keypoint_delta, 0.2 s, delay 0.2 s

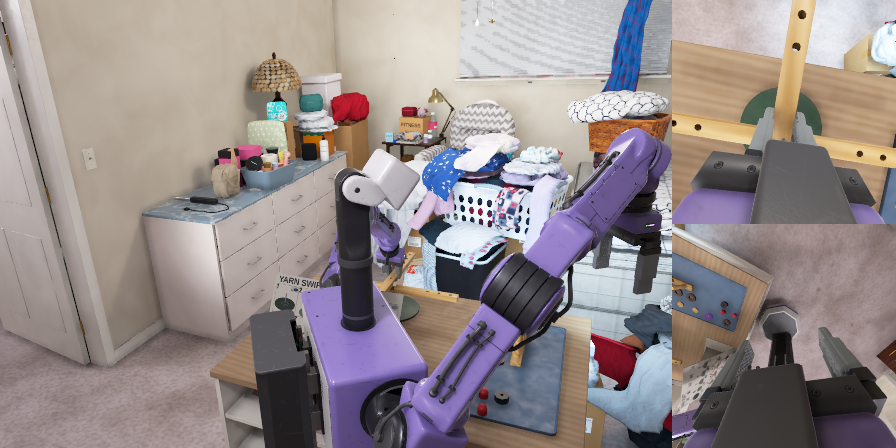R 476 431 842, 0 100 0, 20 0 -98, 94. L 162 840 1739, 14 90 42, 90 7 -44, 29. Base. Camera 1770, -2 34 94, 100 6 0

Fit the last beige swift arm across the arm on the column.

R500500500 L502512499488499505512500493 B500500500
